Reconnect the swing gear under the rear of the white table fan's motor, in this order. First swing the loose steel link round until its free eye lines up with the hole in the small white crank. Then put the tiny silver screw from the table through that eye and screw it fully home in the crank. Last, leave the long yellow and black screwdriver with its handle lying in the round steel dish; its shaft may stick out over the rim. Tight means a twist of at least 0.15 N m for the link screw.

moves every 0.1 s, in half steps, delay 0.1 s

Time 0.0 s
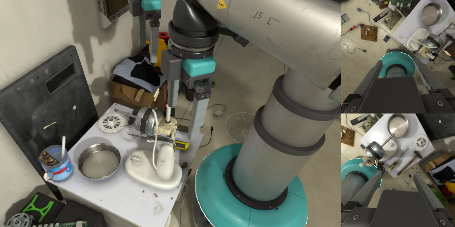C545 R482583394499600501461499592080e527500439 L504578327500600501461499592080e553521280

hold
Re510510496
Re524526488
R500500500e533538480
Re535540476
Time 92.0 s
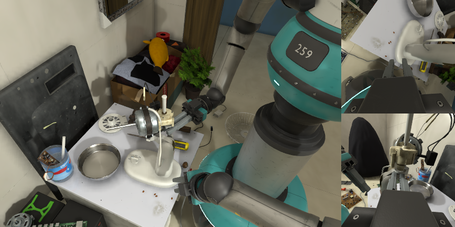C545 R498636370426507433433500574008e561572436 L508664340467582547479445581020e577590273

hold
R501500499500486500500
R501500499500472500500
R501500499500466500500
R501500499500464500500
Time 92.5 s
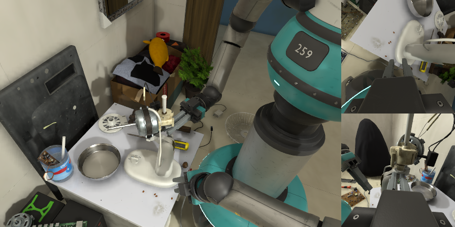C545 R498636370433507426426500567008e556571438 L508664340467582547479445581020e577590273

R501500499500464500500
R500500500500466500500
R500500500500468500500
R500500500500466500500
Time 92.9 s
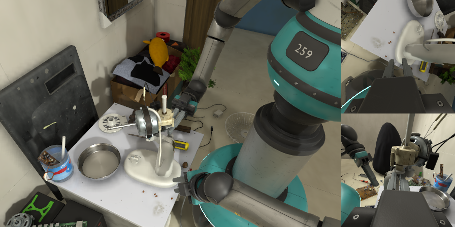C545 R498636369455507411411500545008e543569440 L508664340467582547479445581020e578590273

R500500500500466500500
R500500500500466500500
R500502500500468500500
R500502500501470501500
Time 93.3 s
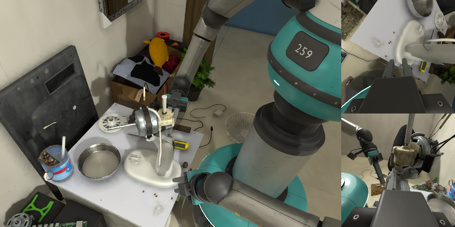C545 R498636369480507402402500520008e533569438 L508664340467582547479445581020e577590273

R500502500501482501500
R500502500500494500510
R500502500500500500507
hold
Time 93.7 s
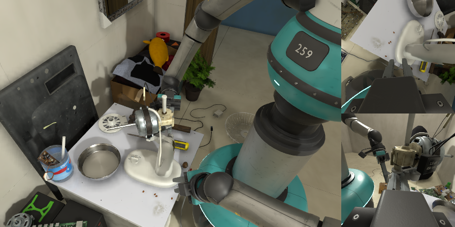C545 R498636370495507400400500505008e528570435 L508664340467582547479445581020e577590273

hold
R500500500500504500500
R499500501500526500500
R499500501500548500500
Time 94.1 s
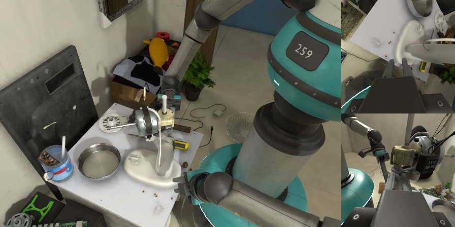C545 R498636370494507400400500506015e529570435 L508664340467582547479445581020e577590273

R500500503500558500500
R499498501499560499500
R499498501499560499500
R499500501500558500500
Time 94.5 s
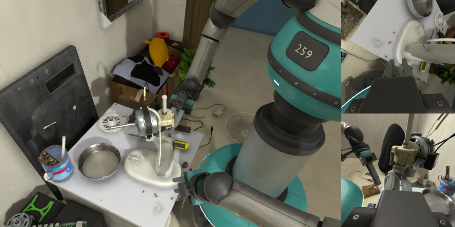C545 R498636370456507410410500544015e543569440 L508664340467582547479445581020e577590273

R497500500501548499500
R496500498501534499485e550512483
R496500498500518500500
hold
